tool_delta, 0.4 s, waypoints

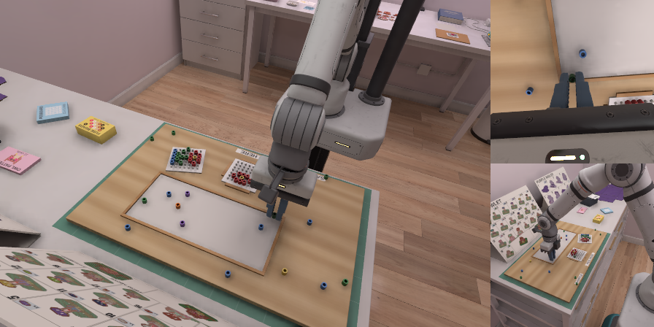R 102 484 369, 0 100 1, -93 0 37, 9. Camera 528, 6 69 72, 100 -8 0

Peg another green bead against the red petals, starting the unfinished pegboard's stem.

R500500490500500500497
